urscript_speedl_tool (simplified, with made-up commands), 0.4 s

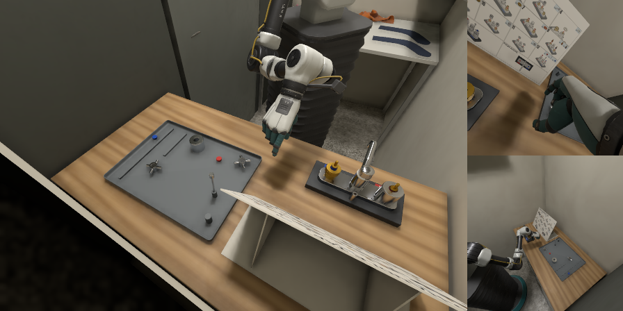R 120 460 430, 0 100 0, -56 1 -83, 42, tips 15 8 124, 15 86 126, 6 43 75, -10 41 66, -22 39 60. Base. Camera 589, -3 76 65, 100 4 0

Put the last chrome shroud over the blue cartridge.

speedl(in_tool([-0.015, 0.002, 0.056, -0.01, 0.00, 0.02]), a=5)
rq_move(144)
set_thumb([0.000, 0.000, 0.000])
set_index([0.000, 0.000, 0.000])
set_middle([0.000, 0.000, 0.000])
set_ring([0.000, 0.000, 0.000])
set_little([0.000, 0.000, 0.000])
set_base([0.000, 0.000, 0.000])
